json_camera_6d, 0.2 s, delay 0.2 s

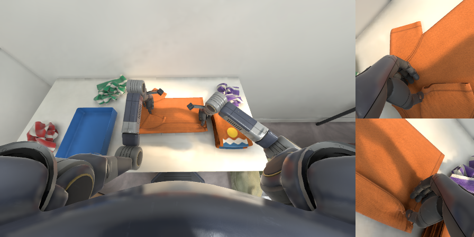R 143 16 709, 0 75 66, 0 -66 75, 25, tips 15 26 124, 21 67 125, 4 67 125, -13 67 122, -28 69 109. L -169 -56 746, 0 75 66, 1 66 -75, 27, tips 15 -26 124, 21 -68 125, 4 -67 125, -13 -68 122, -27 -70 109. Base. Head 0 62. Camera 660, 0 -47 -88
{"right": {"position": [0.143, 0.016, 0.709], "rotation": [-1.000, 0.004, 0.000, -0.003, -0.657, 0.754], "gripper": 0.025, "thumb": [0.015, 0.026, 0.124], "index": [0.021, 0.067, 0.125], "middle": [0.004, 0.067, 0.125], "ring": [-0.013, 0.067, 0.122], "little": [-0.028, 0.069, 0.109]}, "left": {"position": [-0.169, -0.056, 0.746], "rotation": [1.000, -0.008, 0.004, 0.009, 0.657, -0.754], "gripper": 0.027, "thumb": [0.015, -0.026, 0.124], "index": [0.021, -0.068, 0.125], "middle": [0.004, -0.067, 0.125], "ring": [-0.013, -0.068, 0.122], "little": [-0.027, -0.070, 0.109]}, "base": [0.000, 0.000, 0.000], "head": [-0.001, 1.081]}

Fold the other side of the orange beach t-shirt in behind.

{"right": {"position": [0.143, 0.001, 0.719], "rotation": [-1.000, 0.013, -0.002, -0.011, -0.742, 0.670], "gripper": 0.025, "thumb": [0.015, 0.027, 0.124], "index": [0.021, 0.067, 0.125], "middle": [0.004, 0.066, 0.125], "ring": [-0.013, 0.067, 0.122], "little": [-0.028, 0.069, 0.109]}, "left": {"position": [-0.169, -0.075, 0.756], "rotation": [1.000, -0.009, 0.003, 0.009, 0.743, -0.669], "gripper": 0.027, "thumb": [0.015, -0.025, 0.124], "index": [0.021, -0.068, 0.125], "middle": [0.004, -0.067, 0.125], "ring": [-0.013, -0.067, 0.122], "little": [-0.027, -0.070, 0.109]}, "base": [0.000, 0.000, 0.000], "head": [-0.001, 1.081]}
